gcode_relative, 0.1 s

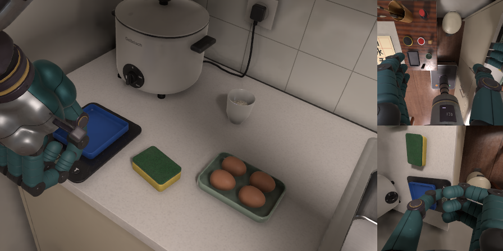R 774 -289 82, -1 -38 -93, 0 93 -38, 0, tips 0 0 232, 37 18 174, 0 18 173, -37 18 174. L 765 73 251, 0 0 -100, 0 -100 0, 202, tips 0 120 232, 37 -117 234, 0 -117 234, -37 -117 234. Camera 335 47 639, 36 -66 -66, -82 -56 10

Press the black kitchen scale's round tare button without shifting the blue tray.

T1 G91 G1 X0.1 Y0.4 Z-7.6
T2 G91 G1 X0.0 Y0.2 Z0.0
